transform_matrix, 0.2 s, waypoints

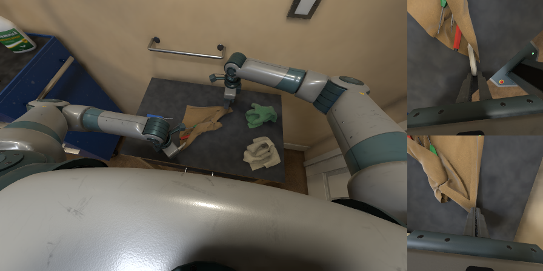R 603 -38 805, 0 0 -100, 100 -2 1, 2. L 305 194 775, 0 0 -100, -63 -77 0, 15. Base. Camera 115 10 1470, 41 6 -91, 15 -99 0
right matrix: 0.024 1.000 0.005 0.603 1.000 -0.023 -0.004 -0.038 -0.004 0.005 -1.000 0.805; gripper: 0.002
left matrix: 0.775 -0.632 -0.001 0.305 -0.632 -0.775 0.002 0.194 -0.001 -0.001 -1.000 0.775; gripper: 0.015
base: 0.000 0.000 0.000

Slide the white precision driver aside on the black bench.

right matrix: 0.024 1.000 0.005 0.603 1.000 -0.024 -0.004 -0.038 -0.004 0.005 -1.000 0.805; gripper: 0.003
left matrix: 0.775 -0.632 0.000 0.292 -0.632 -0.775 0.003 0.205 -0.002 -0.002 -1.000 0.775; gripper: 0.010
